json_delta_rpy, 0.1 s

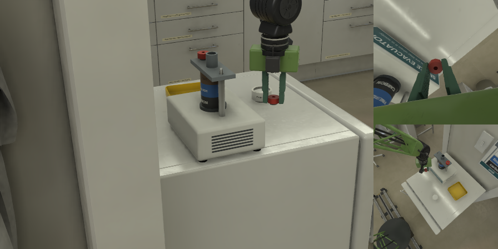R 869 -12 89, 0 0 -100, -69 73 0, 27. Base. Camera 1713 962 627, -47 -78 -42, -84 54 -4

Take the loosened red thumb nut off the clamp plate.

{"arm": {"position": {"x": -2.1, "y": 0.7, "z": -14.0}, "rotation": {"roll": 0.0, "pitch": 0.0, "yaw": -6.9}, "grip": 0.16}}
